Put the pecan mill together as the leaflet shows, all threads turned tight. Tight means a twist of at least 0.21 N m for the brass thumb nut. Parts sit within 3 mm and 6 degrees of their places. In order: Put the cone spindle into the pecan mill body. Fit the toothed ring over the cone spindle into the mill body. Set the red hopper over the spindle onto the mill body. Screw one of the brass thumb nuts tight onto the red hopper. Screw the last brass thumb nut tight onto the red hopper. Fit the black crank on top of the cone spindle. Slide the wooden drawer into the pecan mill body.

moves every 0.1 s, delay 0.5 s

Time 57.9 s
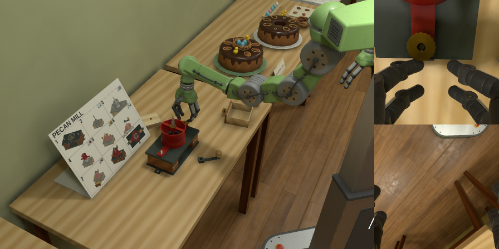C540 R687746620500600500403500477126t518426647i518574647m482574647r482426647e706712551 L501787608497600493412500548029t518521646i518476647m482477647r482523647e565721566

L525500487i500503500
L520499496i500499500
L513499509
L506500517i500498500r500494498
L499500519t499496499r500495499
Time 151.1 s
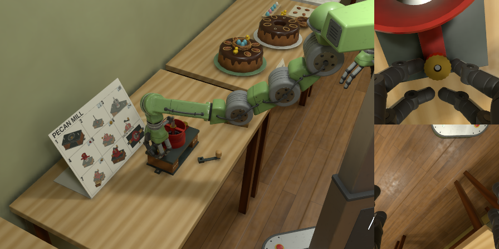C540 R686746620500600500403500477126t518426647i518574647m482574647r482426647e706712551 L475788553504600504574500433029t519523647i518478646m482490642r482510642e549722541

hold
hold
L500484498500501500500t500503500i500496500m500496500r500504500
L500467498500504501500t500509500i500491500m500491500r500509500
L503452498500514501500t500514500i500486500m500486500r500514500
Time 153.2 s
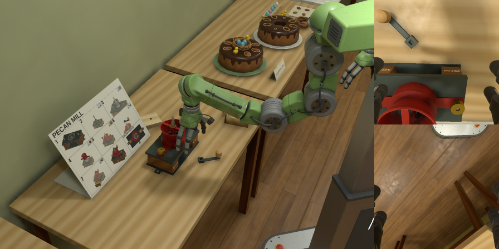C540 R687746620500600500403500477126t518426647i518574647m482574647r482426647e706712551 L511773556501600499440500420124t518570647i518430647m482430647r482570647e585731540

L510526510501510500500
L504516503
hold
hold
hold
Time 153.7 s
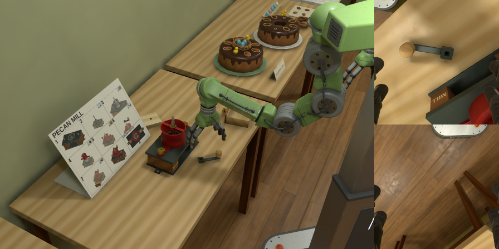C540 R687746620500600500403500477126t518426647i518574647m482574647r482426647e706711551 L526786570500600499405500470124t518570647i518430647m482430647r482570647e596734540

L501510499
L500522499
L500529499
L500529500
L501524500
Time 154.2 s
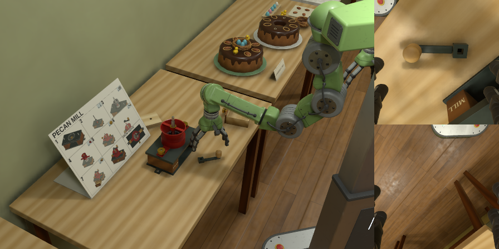C540 R686746620500600500403500477126t518426647i518574647m482574647r482426647e706712551 L527792572500600500403500475124t518570647i518430647m482430647r482570647e597736540

L501516500
L501508499
hold
L500499499500500501500
hold
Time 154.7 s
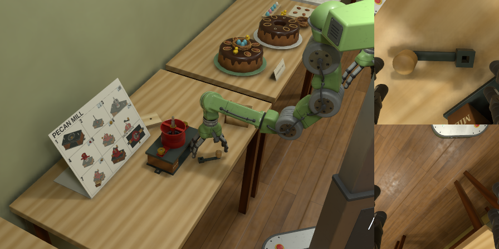C540 R687746620500600500403500477126t518426647i518574647m482574647r482426647e706712551 L527804572501600500403501475124t518570647i518430647m482430647r482570647e597738540

Lt500497500i500502500
Lt500498500i500505501
Lt500498500
Lt500497500i500505501
Li500504500
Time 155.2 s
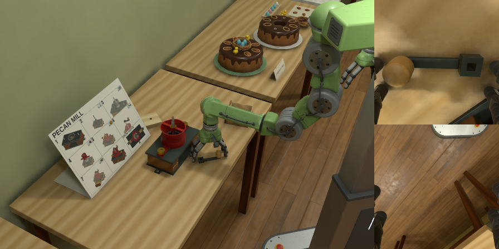C540 R687746620500600500403500477126t518426647i518574647m482574647r482426647e706712551 L527808572500600500403500475124t518570647i518430647m482430647r482570647e597739540

Lt500497500i500504500
Lt500496500i500504500
Lt500496500i500504500
Lt500496500i500504500
Lt500496500i500504500
Lt500496500i500504500
Lt500496500i500504500
Lt500496499i500503499
Lt501497499
hold
Lt501496499i500504499
Lt500495500i500506500
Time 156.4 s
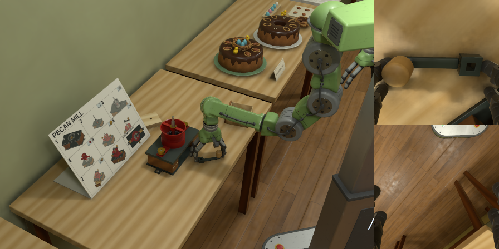C540 R687746620500600500403500477126t518426647i518574647m482574647r482426647e706712551 L527808572500600500403500475098t518557647i518444648m482430647r482570647e597739540

Lt500493500i500509500
L501498500t499490500i500512501
L501490500
L501480499500499500500
L500468499500495500500t500494501i500505502
L499457500500491500500t500490501i500507502
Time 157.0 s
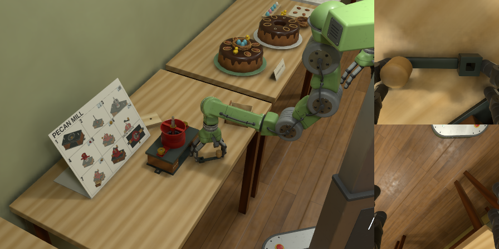C540 R687746620500600500403500477126t518426647i518574647m482574647r482426647e706712551 L527808572500600500403500475095t519556646i518444646m482430647r482570647e597739540

L496448501500485500500t501486500i500509502
L493442503500481500500t501486500i500512502
L488441505500478499500i500514501
L483442507500478499500t500487500i500514501
L473446510500477499500
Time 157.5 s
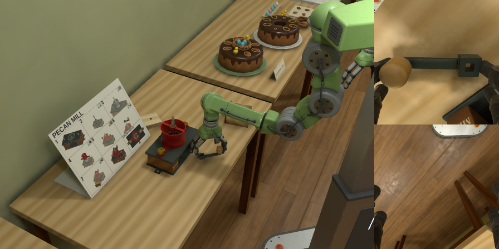C540 R686746620500600500403500477126t518426647i518574647m482574647r482426647e706712551 L526798572499600500405499470095t518554646i518444646m482430647r482570647e597737540

L465452514500477500500
L457462517500478500500
L452474519500479500500
L453485518500483500500
L458493516500487500500
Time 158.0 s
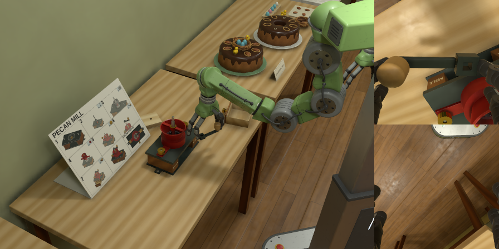C540 R687746620500600500403500477126t518426647i518574647m482574647r482426647e706712551 L520769574499600500421499439094t519552646i518442646m482430647r482570647e586727545

L469499512501492501500
L479501508
L491501503
L498499500
hold
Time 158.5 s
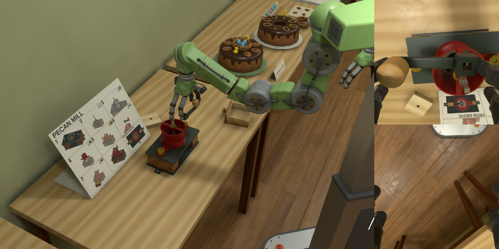C540 R686746620500600500403500477126t518426647i518574647m482574647r482426647e706712551 L497755584500600499448499415094t519551646i518441646m482430647r482570647e562716555

hold
L501500499
hold
hold
L502499498499502501500
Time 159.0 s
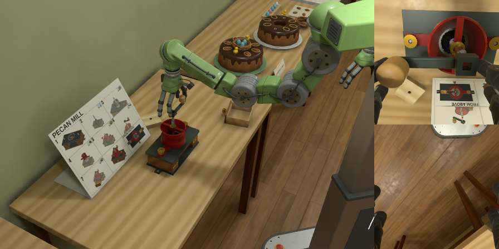C540 R686746620500600500403500477126t518426647i518574647m482574647r482426647e706712551 L489755587500600500452500412094t519551646i518441646m482430647r482570647e557715557

L503500497499503501500
L503500497
L502501497500501500500
L502503498
L502504499
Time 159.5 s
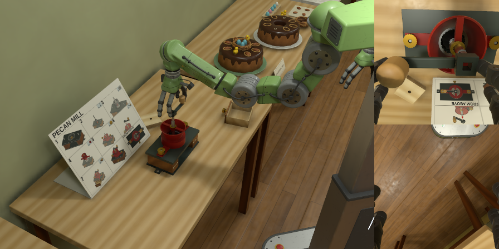C540 R686746620500600500403500477126t518426647i518574647m482574647r482426647e706712551 L489755587499600500452500412094t519551646i518441646m482430647r482570647e557715557

L501504499
L501504499
L501505499
L502505499
L501504499
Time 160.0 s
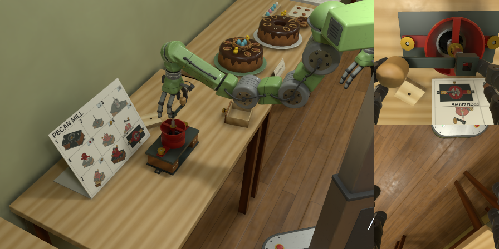C540 R686746620500600500403500477126t518426647i518574647m482574647r482426647e706712551 L490757586499600499449499414094t519551646i518441646m482430647r482570647e558716557

L501504499
L501505499
L501505499
L501502499
hold
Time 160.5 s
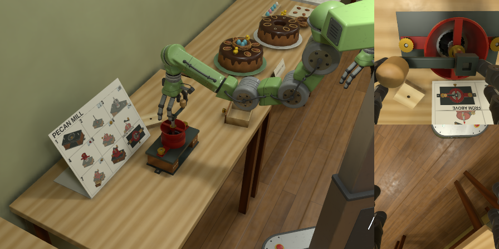C540 R686746620500600500403500477126t518426647i518574647m482574647r482426647e706712551 L489760586499600499449498414094t519551646i518441646m482430647r482570647e558718557

hold
L501501500500499500500
L499500499500493500500
L497500499500487500500
L496500499501484500500
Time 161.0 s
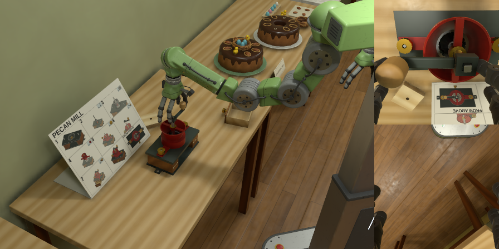C540 R687746620500600500403500477126t518426647i518574647m482574647r482426647e706712551 L489762586498600499449498414094t519551646i518441646m482430647r482570647e559719556

L497500499501485500500
L499500499501490500500
L500500499
hold
hold
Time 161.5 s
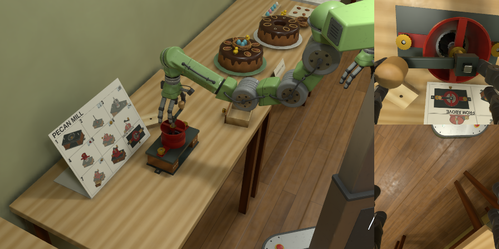C540 R686746620500600500403500477126t518426647i518574647m482574647r482426647e706712551 L488762586499600498463498407093t519551646i518441646m482430647r482570647e557718557

L504500500500506500500
L505500500500512500500
L506500500501515500500
L506500499501514500500
L505500499501509500500
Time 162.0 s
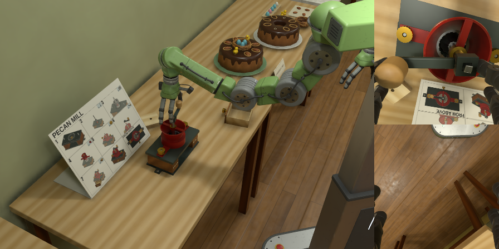C540 R686746620500600500403500477126t518426647i518574647m482574647r482426647e706712551 L487762586499600498471498404093t519551646i518441646m482430647r482570647e556718557

hold
hold
hold
Lt500502500i500507501
Lt499500500i500500501
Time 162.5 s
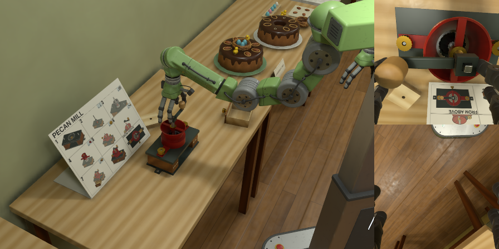C540 R687746620500600500403500477126t518426647i518574647m482574647r482426647e706712551 L489762586499600498453498412093t519551646i518441646m482430647r482570647e558719557

Lt500501500i500499500m500499500r500501500
Li500498500m500498500r500502500
Lt501501501i500498500m500497500r500503500
Lt500502501i500498500
Lt500512501i500489500
Lt500514500i500487500
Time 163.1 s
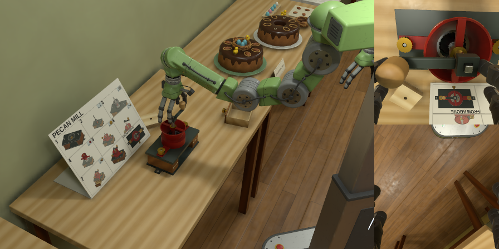C540 R686746620500600500403500477126t518426647i518574647m482574647r482426647e706712551 L489763586499600499452498412096t519553646i518440646m482430647r482570647e558719557

Lt500512500i500491500
Lt499507499i500499500
Li500503501
Lm500502500r500499500
Lt500501500r500498500
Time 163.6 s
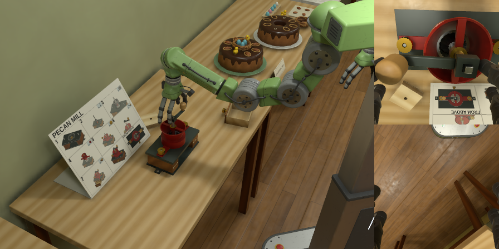C540 R686746620500600500403500477126t518426647i518574647m482574647r482426647e706712551 L489763586499600499452498412113t519561648i518432646m482426647r482573647e558719557

Lm500502500
hold
L503496498
L506490497
L510487494
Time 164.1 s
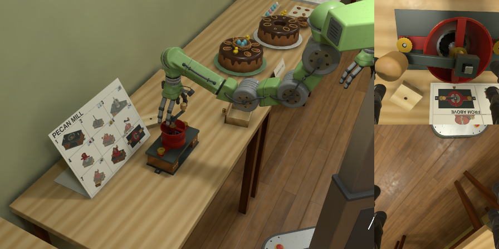C540 R686746620500600500403500477126t518426647i518574647m482574647r482426647e706712551 L489763586499600499452499412126t518571647i518429647m482429647r482571647e558719557

L512489491
L510493490
L507496490
L503498493
L499500497
L497500500
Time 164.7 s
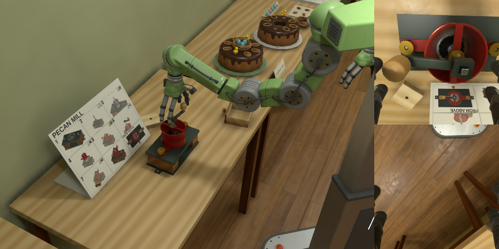C540 R686746620500600500403500477126t518426647i518574647m482574647r482426647e706712551 L492759584498600499452498412126t518571647i518429647m482429647r482571647e561719555

L497499501
L498498501
L498498501
hold
L501499500
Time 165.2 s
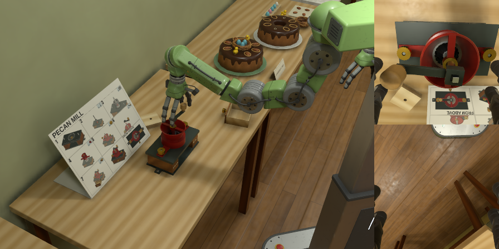C540 R686746620500600500403500477126t518426647i518574647m482574647r482426647e706712551 L493758582499600499452499412126t518571647i518429647m482429647r482571647e562719554

hold
hold
hold
L501499499
hold
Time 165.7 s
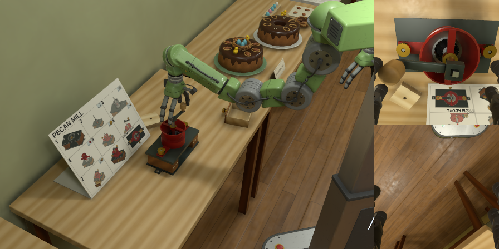C540 R686746620500600500403500477126t518426647i518574647m482574647r482426647e706712551 L492758582499600499452499412126t518571647i518429647m482429647r482571647e560718555

L500499500
hold
L499499500
L499499500
hold
Li500501500
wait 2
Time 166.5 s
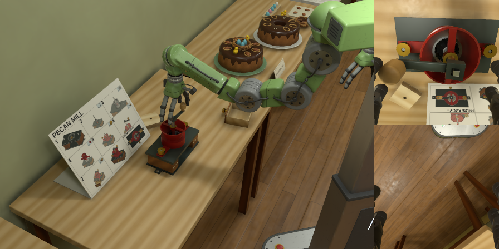C540 R686746620500600500403500477126t518426647i518574647m482574647r482426647e706712551 L491758583499600499452499412126t518571647i518429647m482429647r482571647e560718555

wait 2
L506486502t500503500i500497500m500497500r500503500
L511474505500501500500
L516471510500503501500
L521478515500506500500
L527486523500515500500
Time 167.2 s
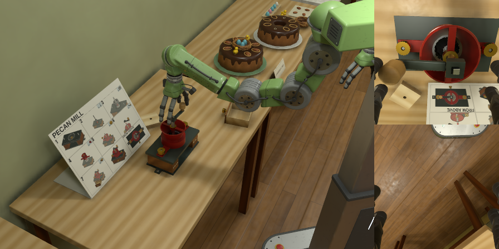C540 R686746620500600500403500477126t518426647i518574647m482574647r482426647e706712551 L491758583499600499452499412126t518571647i518429647m482429647r482571647e560718555

L530492528500526500500
L529497528501533500500
L527499526501536500500
L526502523501536500500
L525504523501536500500
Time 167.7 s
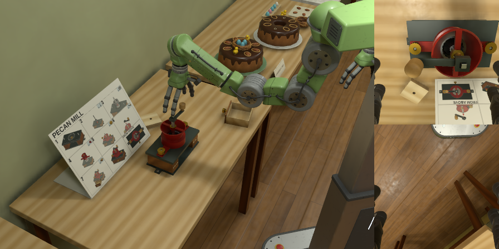C540 R686746620500600500403500477126t518426647i518574647m482574647r482426647e706712551 L498747588498600499446498416126t518574647i518426647m482426647r482575647e565713557

L525507523502536500500
L524510523502537500500
L523513522502537500500
L523514521501536500500
L522516521501536499500
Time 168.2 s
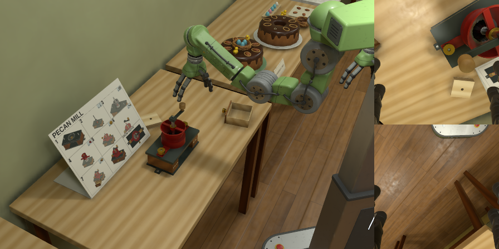C540 R686746620500600500403500477126t518426647i518574647m482574647r482426647e706712551 L512747602497600502407498462126t518574647i518426647m482426647r482574647e573712560

L521518520501536499500
L520519519502536499500
L520520519502536499500
L519520519501536499500
L519521518501536499500
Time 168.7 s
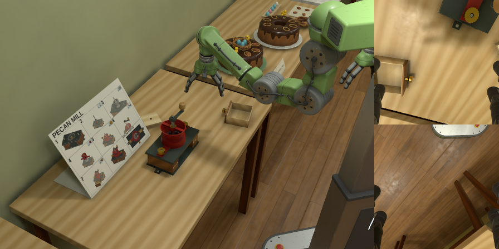C540 R687746620500600500403500477126t518426647i518574647m482574647r482426647e706712551 L524754615500600505404498528126t518574647i518426647m482426647r482574647e579715562

L519522518501536499500
L519523517501536499500
L518522518501537499500
L519524518500536499500
L520526520500533499500
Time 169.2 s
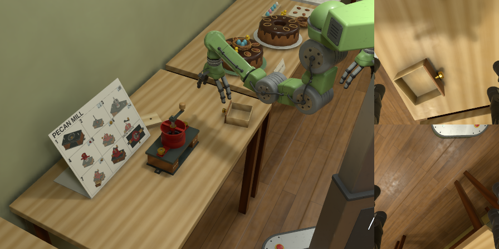C540 R687746620500600500403500477126t518426647i518574647m482574647r482426647e706712551 L535765625505600504442500581126t518574647i518426647m482426647r482574647e581717566

L521527521501529499500
L520524519501520500500
L516519514501510500500
L509510507501503500500
hold
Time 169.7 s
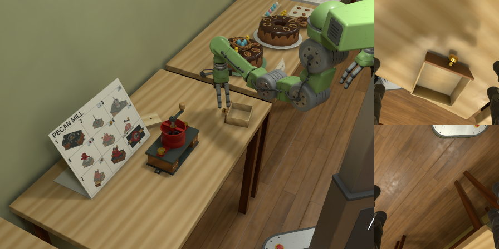C540 R687746620500600500403500477126t518426647i518574647m482574647r482426647e706712551 L544777635509600499504501600126t518574647i518426647m482426647r482574647e582717573

hold
hold
L501499499500500500500
hold
Lt500502499
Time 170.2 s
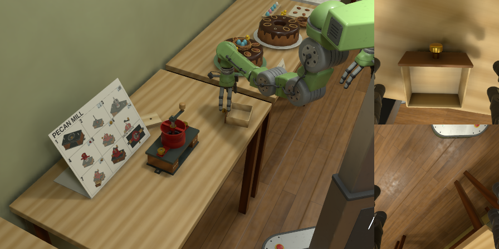C540 R687746620500600500403500477126t518426647i518574647m482574647r482426647e706712551 L552787643510599497529500596126t518574647i518426647m482426647r482574647e584718577

Lt500489504i500513504
L500499499t500480507i500514505
Lt500481506i500514504
Lt500488503i500514503
Li500514503
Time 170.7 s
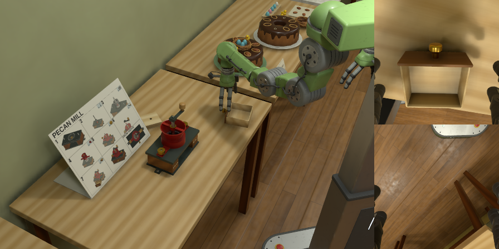C540 R687746620500600500403500477126t518426647i518574647m482574647r482426647e706712551 L552787642510599497529500596126t518574647i518426647m482426647r482574647e584719577

Lt500496500i500513502
Lt500496500i500509501
Lt500496500
Lt500495500i500504500
Lt500495499i500504499
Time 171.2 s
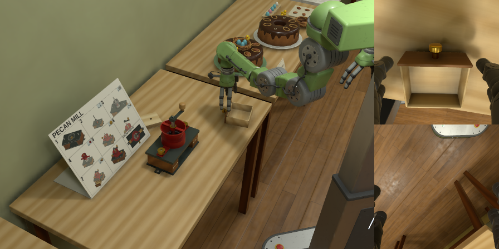C540 R687746620500600500403500477126t518426647i518574647m482574647r482426647e706712551 L552787642510599497529500596094t518554653i518444652m482426647r482574647e584719577

Lt500496499
Lt500495499i500503499
L501505499t500494499i500504499
L501515498t500494499i500504499
L501524498t500494499i500504499
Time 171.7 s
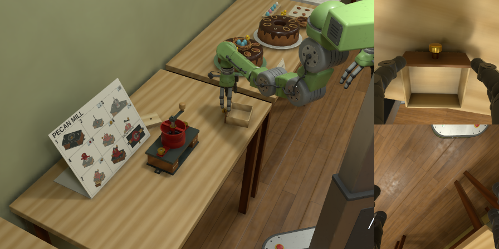C540 R687746620500600500403500477126t518426647i518574647m482574647r482426647e706712551 L552787642510599497529500596076t518547653i518456653m482426647r482574647e584719577

L500528498t500494499i500504499
L500525499t500495498i500504499
L500520499t500495498i500504499
L500512499t500495498i500504499
Lt500495498i500504499
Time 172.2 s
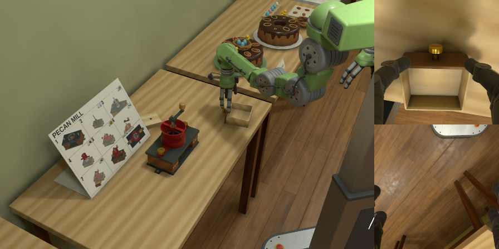C540 R687746620500600500403500477126t518426647i518574647m482574647r482426647e706712551 L552792642510599497529500596061t518539651i518462652m482426647r482574647e584720578

L501500499t500495498i500503499
Lt500497498i500503498
Li500503498
Lt500488500i500512499m500499499r500501499
Lt500488500i500510499m500504501r500496501
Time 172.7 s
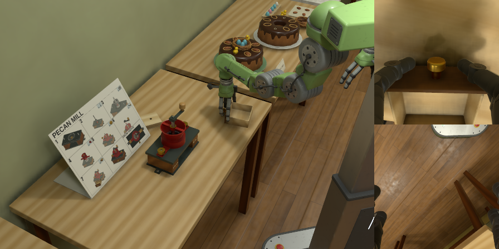C540 R687746620500600500403500477126t518426647i518574647m482574647r482426647e706712551 L552803642510599497529500596045t518529648i518468650m482426647r482574647e583722579

Li500510499m500505501
Li500509498m500506501r500495501
Li500509499m500505501r500495501
Lt500496498i500510498m500506501r500496501
Lt500494497i500510497m500507501r500495500
